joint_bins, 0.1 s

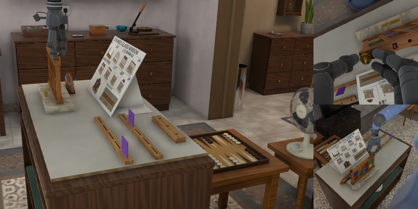R joints 127 39 -115 133 -71 20 117, 556 -162 262, 0 0 -100, 43 90 0, 26, tips 0 -25 177, 15 24 178, -15 24 178. Torso joints 686. Base. Camera 349 -1748 610, 36 87 -34, 93 -37 4

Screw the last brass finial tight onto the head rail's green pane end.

129 127 127 128 128 128 92 44 128 128 128 128 128 128 128 128 128 128 128 128 128
